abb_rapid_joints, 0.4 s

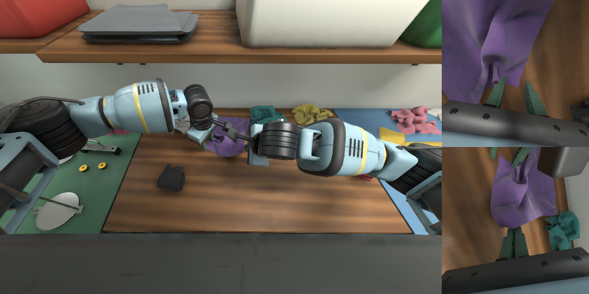R joints 94 35 -78 125 41 -90 -3, 491 -94 855, 52 11 -85, 85 -8 52, 2. L joints 111 20 -94 88 78 -79 -52, 545 53 810, 9 -5 -99, -85 52 -10, 36. Torso joints 377. Base. Head 0 54. Camera 198 0 1269, 58 0 -81, 0 -100 0
T_ROB_R: MoveAbsJ [94.0,35.1,-77.8,125.0,40.6,-89.5,-3.4], vmax, fine, tool0;
T_ROB_R: g_MoveTo 2.3;
T_ROB_L: MoveAbsJ [110.6,19.7,-93.9,87.8,78.3,-78.6,-52.3], vmax, fine, tool0;
T_ROB_L: g_MoveTo 36.1;
Set_torso [377.5];
Set_base [0.0,0.0,0.0];
Set_head [0.1,54.4];

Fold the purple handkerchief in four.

T_ROB_R: MoveAbsJ [93.9,35.1,-77.8,125.1,40.5,-89.5,-3.4], vmax, fine, tool0;
T_ROB_R: g_MoveTo 0.0;
T_ROB_L: MoveAbsJ [110.1,17.8,-93.5,83.0,81.9,-80.3,-58.7], vmax, fine, tool0;
Set_base [0.0,0.2,0.0];
